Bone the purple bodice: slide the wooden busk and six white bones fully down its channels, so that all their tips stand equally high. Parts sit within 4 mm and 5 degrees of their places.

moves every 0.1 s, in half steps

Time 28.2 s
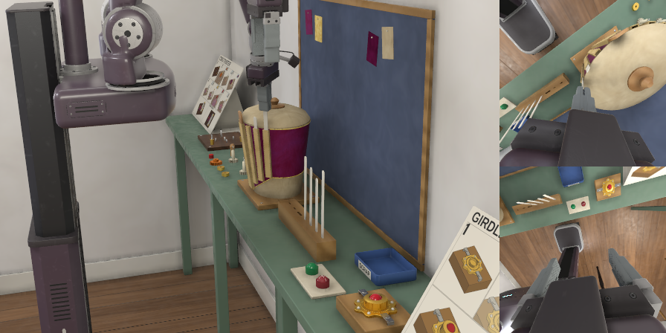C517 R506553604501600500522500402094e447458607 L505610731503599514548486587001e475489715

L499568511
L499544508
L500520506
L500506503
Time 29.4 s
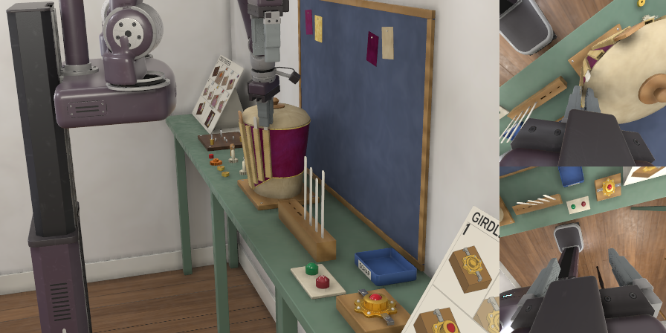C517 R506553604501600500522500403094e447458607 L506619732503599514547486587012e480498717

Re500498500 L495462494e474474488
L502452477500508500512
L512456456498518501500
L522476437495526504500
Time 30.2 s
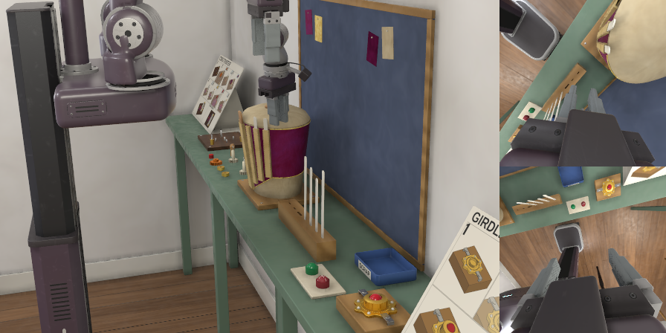C517 R506553604501600500522500403094e447458607 L515614710503600509573492567024e480494704

L531524419493534504500
L531524419493534504500
L533524419494534502500
L533524419494534502500
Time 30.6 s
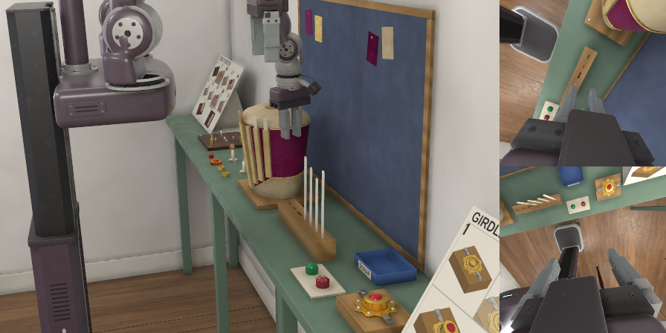C517 R506553604501600500522500402094e447458607 L522619692502600505588496547024e485501694

L532522420493532504500
L530522427491530502500
L525518440493526501500
L515512459496518501500
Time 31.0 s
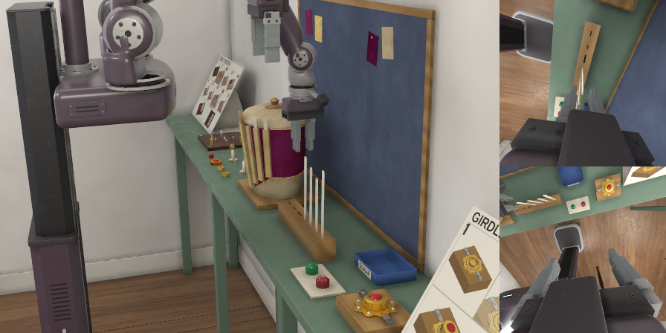C517 R506553604501600500522500402094e447458607 L529623678500600501596500529024e489509686

hold
hold
L498498501
hold
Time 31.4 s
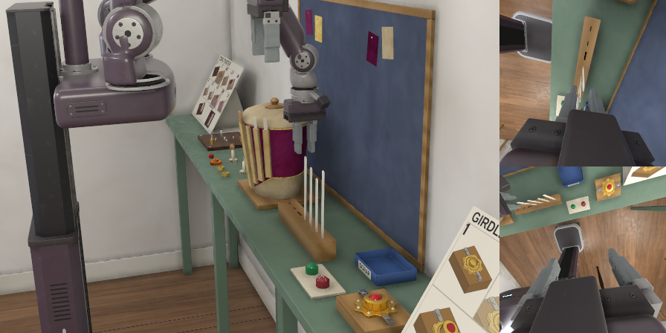C517 R506553604501600500522500402094e447458607 L529623677500600500596500527024e489510685

L498506501
L498520501
L500530500499500498490
L497532500
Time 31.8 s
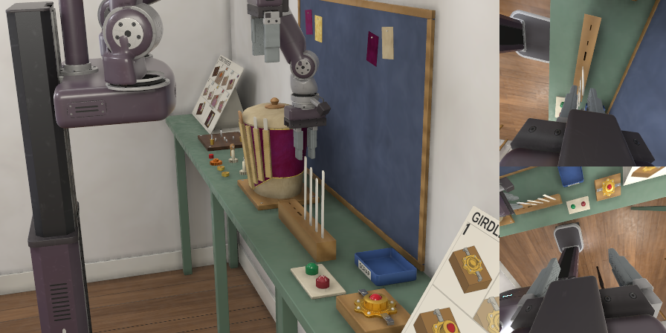C517 R506553604501600500522500402094e447458607 L529628677500600500596500527014e490513685

L496522501
L496510501
hold
hold
L498498501500500500486
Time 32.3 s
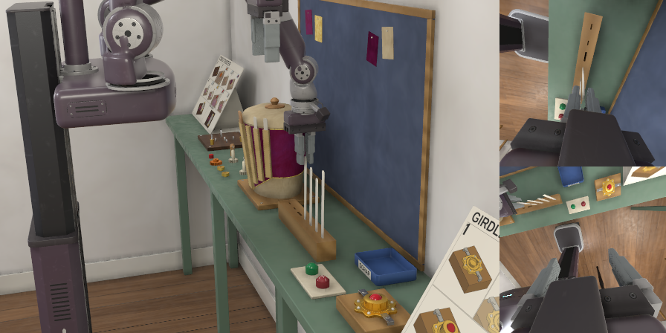C517 R506553604501600500522500402094e447458607 L529631677500600500596500527014e491516684

L498498501
hold
hold
L498488501
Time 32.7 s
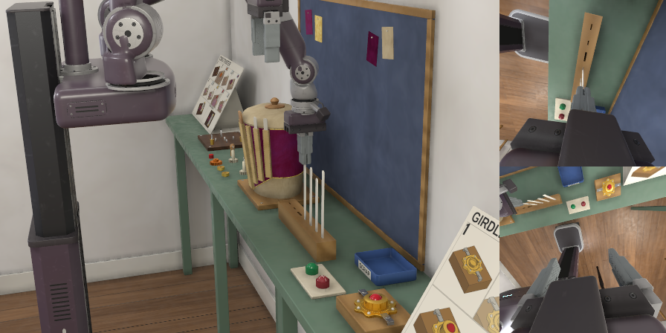C517 R506553604501600500522500402094e447458607 L529631677500600500596500527001e491516685

L498468501
L498444501
L498422501
L489410509502498499500
